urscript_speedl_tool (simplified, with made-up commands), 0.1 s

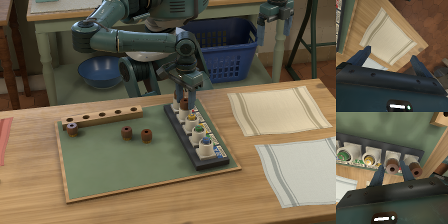R 38 925 1408, 0 100 0, -66 0 75, 44. L 333 776 1565, 0 100 0, 81 0 59, 110. Base. Camera 1849, -1 56 83, 100 2 0

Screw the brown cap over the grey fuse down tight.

right: speedl(in_tool([0.004, -0.001, 0.004, 0.02, 0.00, -1.90]), a=5)
right: rq_move(142)
left: speedl(in_tool([0.000, 0.000, 0.000, 0.00, 0.00, 0.00]), a=5)
left: rq_move(0)
set_base([0.000, 0.000, 0.00])
